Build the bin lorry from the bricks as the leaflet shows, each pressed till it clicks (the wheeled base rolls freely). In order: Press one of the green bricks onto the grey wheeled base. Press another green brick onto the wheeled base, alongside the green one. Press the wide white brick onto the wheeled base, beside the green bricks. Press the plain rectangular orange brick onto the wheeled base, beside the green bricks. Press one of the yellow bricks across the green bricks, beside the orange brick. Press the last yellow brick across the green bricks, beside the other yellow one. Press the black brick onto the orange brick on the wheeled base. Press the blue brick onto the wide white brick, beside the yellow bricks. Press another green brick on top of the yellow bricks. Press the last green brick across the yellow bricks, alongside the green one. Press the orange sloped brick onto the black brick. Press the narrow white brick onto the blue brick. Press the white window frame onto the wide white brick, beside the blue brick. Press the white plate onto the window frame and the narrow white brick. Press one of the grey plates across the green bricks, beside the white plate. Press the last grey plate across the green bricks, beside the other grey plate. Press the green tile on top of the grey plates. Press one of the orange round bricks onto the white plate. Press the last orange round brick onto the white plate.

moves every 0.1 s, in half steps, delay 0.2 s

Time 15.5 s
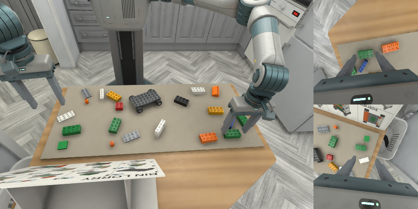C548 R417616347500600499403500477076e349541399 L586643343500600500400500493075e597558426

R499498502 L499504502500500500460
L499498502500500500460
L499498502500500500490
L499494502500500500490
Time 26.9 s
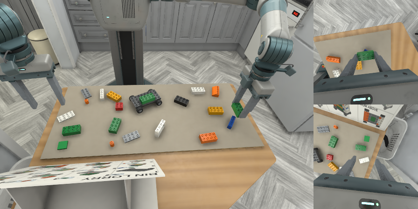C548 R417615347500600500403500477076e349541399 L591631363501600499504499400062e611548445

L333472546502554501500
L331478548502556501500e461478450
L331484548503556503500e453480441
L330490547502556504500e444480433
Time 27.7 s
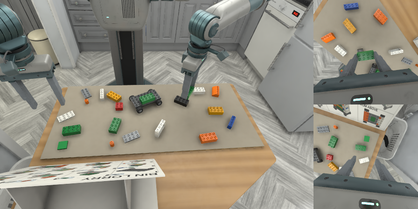C548 R417616347500600500403500477076e349541399 L538623377501600500446500416062e600539433

L344518542500552503500
L363526538500546503500
L387534531500538503500e417514437
L421544523500526503500
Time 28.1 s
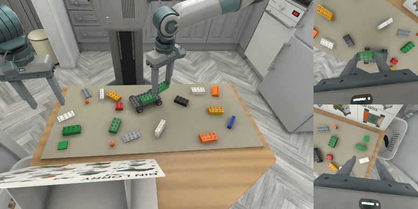C548 R417616347500600500403500477076e349541399 L511625385501600500424501436062e585538419

L453552516
L480552509499506502500
L493544505
L499528502
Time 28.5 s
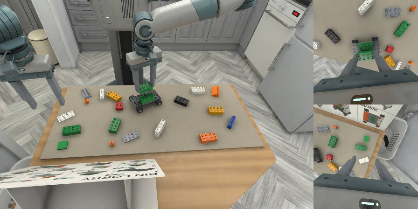C548 R417616347500600500403500477076e349541399 L495631389500600501413500450062e574541411

hold
hold
hold
hold
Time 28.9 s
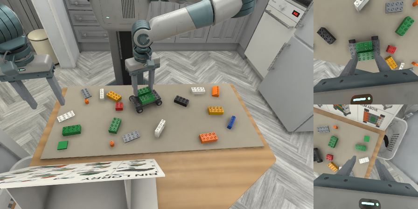C548 R417616347500600499403500477076e349541399 L494637389500600500413500451062e573545409

hold
L503500503
hold
L505500504
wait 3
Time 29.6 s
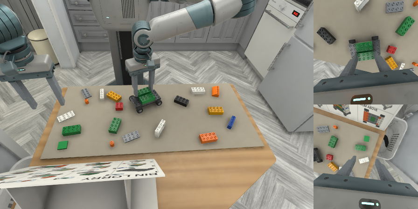C548 R417616347500600500403500477076e349541399 L495638389500600500413500451062e573545409

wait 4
L501500498
L502502494
hold
L501502498
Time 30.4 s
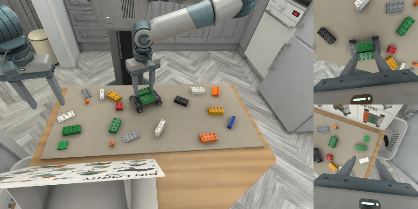C548 R417616347500600500403500477076e349541399 L495638389500600500413500451062e574545410

L502502501
L500508503
L500524503
L500540503
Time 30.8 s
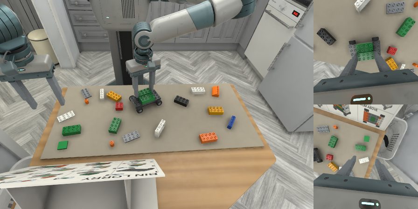C548 R417616347500600500403500477076e349541399 L495639388500600500413500451062e574545409

L500540503
L503534503
L505518504
L505504504
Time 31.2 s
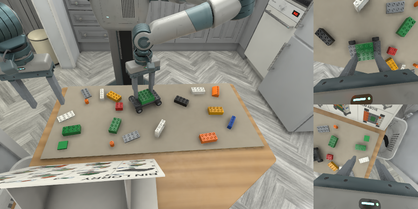C548 R417615347501600499403500477076e349541399 L495640388500600499413499451062e573547409

L505500504
hold
hold
hold
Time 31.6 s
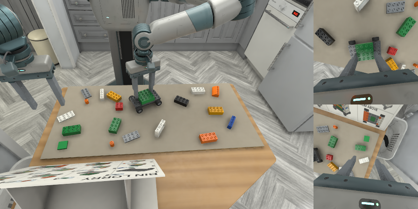C548 R417616347500600500403500477076e349542399 L495640388500600500413499451062e574547409

hold
hold
hold
L500500503501500498511
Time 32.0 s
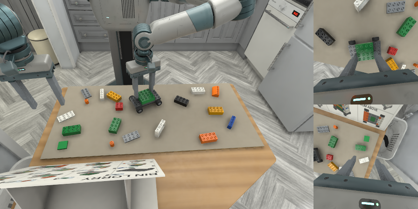C548 R417616347500600499403500477076e349541399 L495640388500600500413499451062e574547409

hold
hold
hold
L502488501
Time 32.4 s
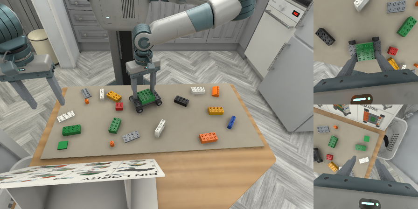C548 R417616347500600500403500477076e349541399 L495640388500600500413500451073e573547409

L502468501
L515450504500502500500e514468514
L537444512500506500500e536462529
L573448521500514500503
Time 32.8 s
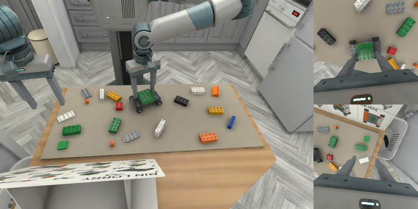C548 R417616347500600500403500477076e349541399 L495638388500600500413500451073e573546409

L614458531500520500500
L646472540500526500500
L663484544500530500500e633508622
L671496547500530500500
